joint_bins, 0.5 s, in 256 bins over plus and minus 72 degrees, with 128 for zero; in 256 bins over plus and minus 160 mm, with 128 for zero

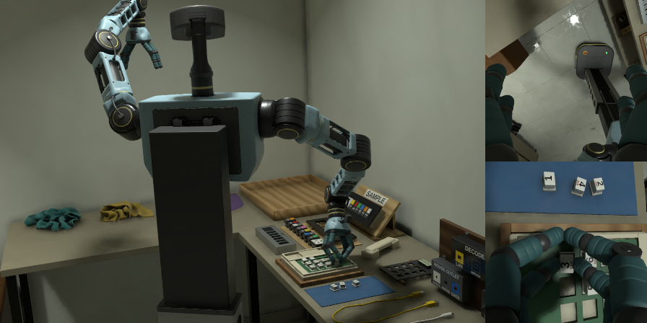R joints 51 45 -93 65 86 -85 -100, 331 -346 62, -58 -7 -81, -45 85 25, 0, tips 19 -9 128, 19 5 127, -19 14 130, -19 -13 130. L joints 154 30 -142 51 136 -115 96, 470 347 710, 0 0 -100, 0 -100 0, 112, tips 19 66 131, 19 -66 131, -19 -66 131, -19 66 131. Torso joints 885. Base. Camera -1552 -482 836, 95 22 -22, 22 -97 -6

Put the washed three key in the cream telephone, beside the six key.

128 128 128 128 128 128 128 48 128 120 131 128 140 132 128 140 132 128 116 132 128 128 128 128 128 128 128 255 128 128 128 128 128 128 128 128 128 128 128 128 128 128 128 128
